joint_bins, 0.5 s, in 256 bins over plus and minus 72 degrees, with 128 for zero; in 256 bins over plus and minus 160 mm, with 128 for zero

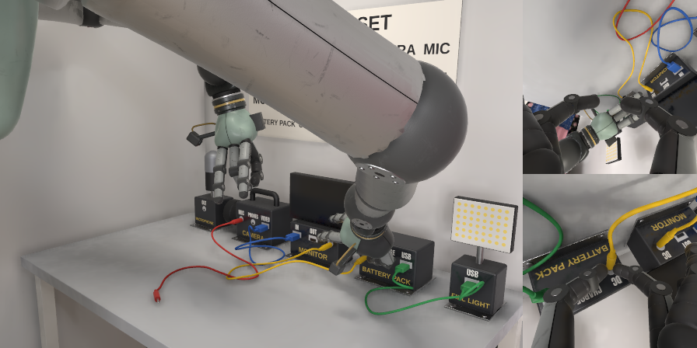R joints 61 16 -91 63 -16 -12 14, 719 69 58, 55 54 -63, -37 84 40, 5, tips 0 -12 143, 23 92 137, 0 11 144, -23 93 136. L joints 96 48 -103 113 -65 -5 13, 525 175 194, 18 -20 -96, 77 63 1, 23, tips 0 21 129, 23 -102 129, 0 -19 131, -23 -103 129. Torso joints 861. Base. Camera 65 -568 395, 53 82 -20, 84 -54 0

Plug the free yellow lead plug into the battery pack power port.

128 131 128 134 128 125 128 59 128 125 128 128 133 124 128 129 129 128 130 126 128 128 128 128 128 128 128 47 128 128 128 128 128 128 128 128 128 128 128 128 128 128 128 128
